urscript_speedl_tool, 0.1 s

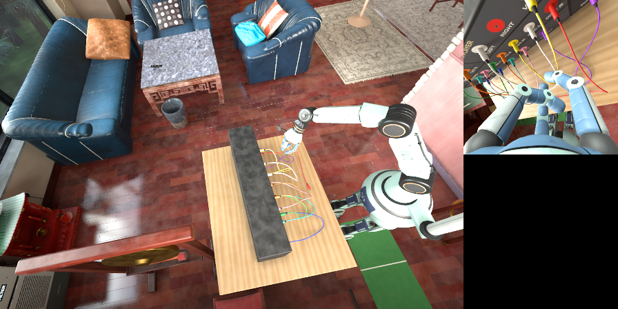R 201 1026 620, -41 88 -26, 70 48 53, 26, tips 0 28 102, 10 10 147, -14 15 149. Base. Camera 1254, -8 86 51, 100 9 0

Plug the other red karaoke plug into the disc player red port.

speedl(in_tool([-0.237, 0.109, 0.075, -0.04, -0.57, -1.07]), a=5)
rq_move(213)
set_thumb([0.000, 0.000, 0.000])
set_index([0.009, -0.012, 0.000])
set_middle([0.000, 0.000, 0.000])
set_base([0.000, 0.000, 0.00])
